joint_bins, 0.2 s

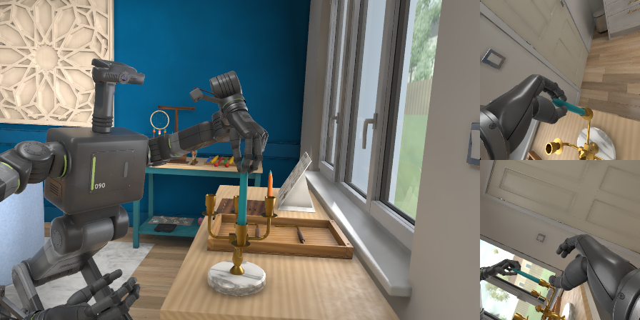R joints 64 60 -87 76 -128 -56 -52, 584 -279 168, 11 90 42, 99 -15 5, 50, tips 15 14 125, 24 79 125, 6 79 125, -10 40 66, -21 39 59. L joints 120 14 -81 66 79 -82 39, 629 22 362, 1 0 -100, -97 24 -1, 9, tips 15 -36 124, 24 -58 124, 6 -60 125, -10 -43 56, -22 -42 51. Torso joints 192. Base. Camera 1130 -647 499, -60 79 -14, 79 61 5

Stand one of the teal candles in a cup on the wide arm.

128 128 128 128 128 128 128 133 128 128 128 128 128 128 128 128 128 128 128 128 128 128 128 126 129 128 131 127 129 130 0 128 128 128 128 128 128 128 128 128 128 128 128 128 128 128 128 128 128 128
